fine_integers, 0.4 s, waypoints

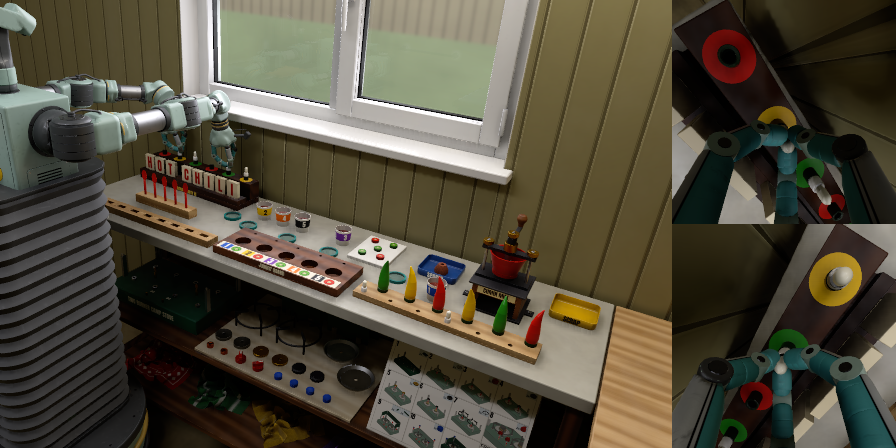R 713 -129 124, 22 -2 -98, -97 5 -22, 5, tips 0 -13 146, 10 2 143, -8 3 143. L 727 120 124, 31 -2 -95, 95 -5 31, 5, tips 0 12 146, 9 0 142, -10 -2 143. Base. Camera -812 -1375 809, 81 41 -42, 48 -87 7
71313,-12933,12424,-20481,21657,-2468,498,0,-1252,14579,1024,242,14341,-805,251,14340,72702,12002,12391,20982,19892,3105,489,0,1161,14637,924,9,14225,-1024,-224,14300,0,0,0

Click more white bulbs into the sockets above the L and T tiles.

70754,-12854,10895,-20751,21940,-2060,3862,0,2137,12082,-2699,-1586,10862,2693,-1569,10923,72358,12069,10862,21232,20270,2001,3934,0,-2188,12138,-2679,1560,10991,2673,1487,10963,-3,66,8
